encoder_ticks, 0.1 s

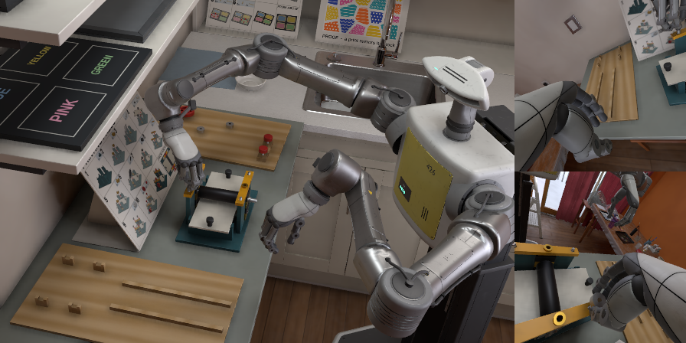R joints 94 60 -84 74 141 -80 -77, 676 -246 162, -1 0 -100, -28 96 0, 19, tips 16 34 133, 26 69 135, 6 70 135, -11 47 60. L joints 83 50 -63 140 62 -101 101, 527 59 183, 0 -1 -100, -100 2 0, 30, tips 15 -28 134, 25 -74 135, 7 -73 135, -11 -74 131. Torso joints 727. Base. Camera 1001 1096 1235, -29 -75 -60, -95 32 6
3118,2733,1089,2893,3651,1137,1176,19,16,34,133,26,69,135,6,70,135,-11,47,60,2988,2614,1328,3639,2750,894,3198,30,15,-28,134,25,-74,135,7,-73,135,-11,-74,131,727,0,0,2048

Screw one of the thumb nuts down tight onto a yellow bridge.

3116,2735,1089,2899,3648,1145,1178,4,15,51,127,24,61,133,6,59,130,-11,47,60,2987,2615,1328,3639,2750,895,3197,29,15,-28,134,25,-74,135,7,-73,135,-11,-74,131,727,0,0,2048
